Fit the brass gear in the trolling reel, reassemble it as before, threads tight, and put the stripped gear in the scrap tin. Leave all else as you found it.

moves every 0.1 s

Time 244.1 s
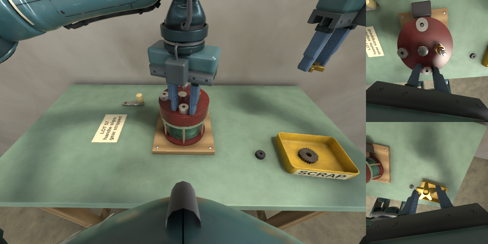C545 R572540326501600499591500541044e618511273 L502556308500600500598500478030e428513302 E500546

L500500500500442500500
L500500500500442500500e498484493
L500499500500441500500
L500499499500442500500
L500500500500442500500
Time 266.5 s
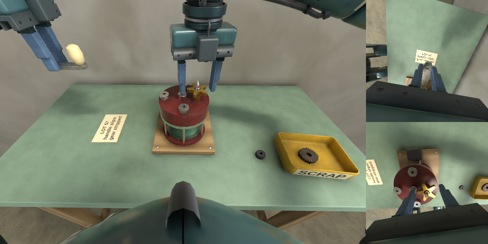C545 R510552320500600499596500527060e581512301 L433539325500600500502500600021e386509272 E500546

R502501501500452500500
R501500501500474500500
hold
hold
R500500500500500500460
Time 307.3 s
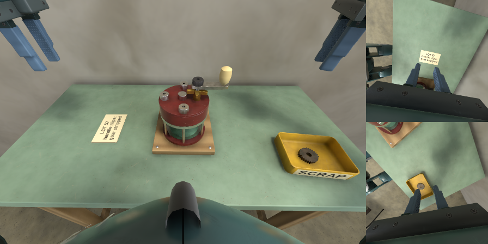C545 R573537320500600499536501593032e616496261 L433536320500600500501500600034e385506268 E500546

hold
hold
hold
hold
R500499500
hold
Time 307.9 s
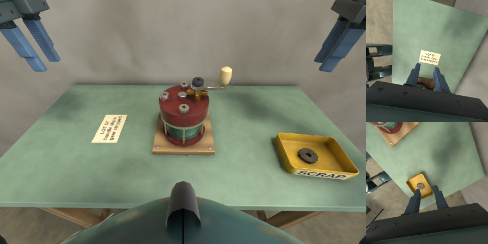C545 R573537320501600499536501593032e616496261 L433536320500600500501500600034e385507268 E500546

hold
hold
hold
hold
hold
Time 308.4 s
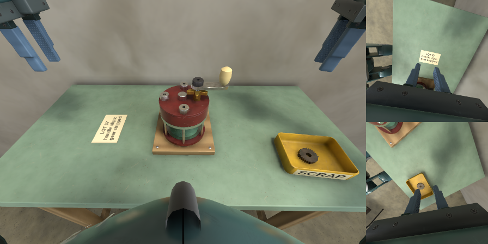C545 R573536320501600499535501593032e616496261 L433536320500600500501500600034e385507268 E500546

hold
hold
hold
hold
hold
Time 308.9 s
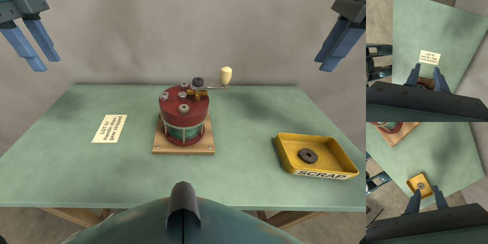C545 R573536320501600499535501593032e616496261 L433536320500600500501500600034e385507268 E500546

done
